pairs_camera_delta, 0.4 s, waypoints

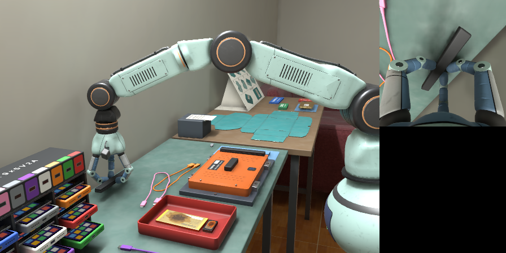R -221 156 1032, 2 96 27, -93 -8 37, 19, tips 0 -22 132, 12 9 131, -12 9 131. Base. Camera 445, -3 -96 -26

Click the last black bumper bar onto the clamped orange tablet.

position x=+10 y=-37 z=-12 rotation rx=-0.4 ry=-0.1 rz=+0.2 grip=-16 thumb thumb_x=+0 thumb_y=+8 thumb_z=-3 index index_x=-4 index_y=-5 index_z=-4 middle middle_x=+4 middle_y=-6 middle_z=-4 | base forward=+0 left=+0 turn_left=+0.0
